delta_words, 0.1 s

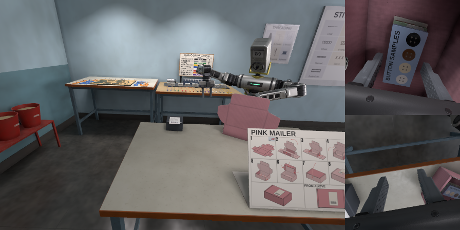R 292 329 1216, 11 99 -8, 99 -10 11, 50. L 529 482 976, 0 100 0, -53 0 -85, 65. Base. Camera 541, 1 39 92, 100 -4 0

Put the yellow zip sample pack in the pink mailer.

R right 0 L right 21 up 45 near 8 ccw 2 open 6 B500500500
